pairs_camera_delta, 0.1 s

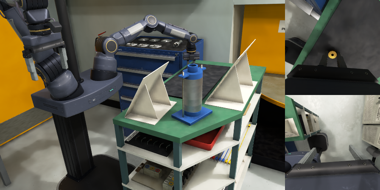R -304 -80 797, 7 91 42, -54 39 -75, 110. L 350 -190 1747, 7 91 41, 100 -5 -6, 27. Base. Camera 1453, -7 -91 -42

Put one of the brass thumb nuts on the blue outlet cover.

R: position x=+0 y=+0 z=+0 | L: position x=-1 y=-17 z=-9 rotation rx=-0.1 ry=-0.2 rz=-0.1 grip=-27 | base forward=+0 left=+0 turn_left=+0.0
